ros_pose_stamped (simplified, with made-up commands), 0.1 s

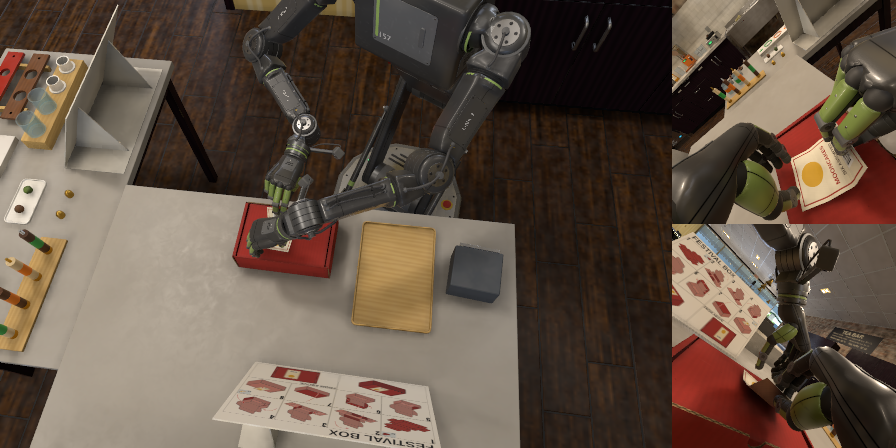R 534 -62 892, 68 13 -72, 68 24 69, 0, tips 16 43 122, 23 55 124, 6 56 124, -10 43 56, -22 42 51. L 617 -25 892, 1 0 -100, -47 88 0, 31, tips 14 -24 124, 21 -70 125, 4 -70 125, -12 -70 122, -28 -73 109. Base. Camera 896 428 2011, -33 -28 -90, -59 81 -4
right_pose: {position: {x: 0.5342, y: -0.0615, z: 0.8919}, orientation: {x: 0.553, y: 0.745, z: 0.276, w: 0.252}}
right_gripper: {position: 0.0000}
right_thumb: {thumb_x: 0.0160, thumb_y: 0.0434, thumb_z: 0.1220}
right_index: {index_x: 0.0231, index_y: 0.0555, index_z: 0.1244}
right_middle: {middle_x: 0.0062, middle_y: 0.0556, middle_z: 0.1240}
right_ring: {ring_x: -0.0101, ring_y: 0.0434, ring_z: 0.0558}
right_little: {little_x: -0.0219, little_y: 0.0421, little_z: 0.0510}
left_pose: {position: {x: 0.6168, y: -0.0246, z: 0.8920}, orientation: {x: -0.244, y: 0.970, z: -0.002, w: 0.003}}
left_gripper: {position: 0.0306}
left_thumb: {thumb_x: 0.0145, thumb_y: -0.0243, thumb_z: 0.1241}
left_index: {index_x: 0.0208, index_y: -0.0697, index_z: 0.1253}
left_middle: {middle_x: 0.0044, middle_y: -0.0702, middle_z: 0.1253}
left_ring: {ring_x: -0.0121, ring_y: -0.0704, ring_z: 0.1216}
left_little: {little_x: -0.0279, little_y: -0.0727, little_z: 0.1091}
base: {forward: 0.0000, left: 0.0000, turn_left: 0.000}

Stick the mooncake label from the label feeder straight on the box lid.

right_pose: {position: {x: 0.5337, y: -0.0620, z: 0.8892}, orientation: {x: 0.554, y: 0.747, z: 0.272, w: 0.249}}
right_gripper: {position: 0.0004}
right_thumb: {thumb_x: 0.0168, thumb_y: 0.0483, thumb_z: 0.1202}
right_index: {index_x: 0.0229, index_y: 0.0531, index_z: 0.1234}
right_middle: {middle_x: 0.0060, middle_y: 0.0531, middle_z: 0.1230}
right_ring: {ring_x: -0.0100, ring_y: 0.0430, ring_z: 0.0557}
right_little: {little_x: -0.0213, little_y: 0.0413, little_z: 0.0516}
left_pose: {position: {x: 0.6170, y: -0.0250, z: 0.8923}, orientation: {x: -0.244, y: 0.970, z: -0.002, w: 0.002}}
left_gripper: {position: 0.0311}
left_thumb: {thumb_x: 0.0146, thumb_y: -0.0240, thumb_z: 0.1242}
left_index: {index_x: 0.0209, index_y: -0.0696, index_z: 0.1253}
left_middle: {middle_x: 0.0041, middle_y: -0.0704, middle_z: 0.1251}
left_little: {little_x: -0.0278, little_y: -0.0726, little_z: 0.1091}
base: {forward: 0.0001, left: 0.0000, turn_left: 0.000}
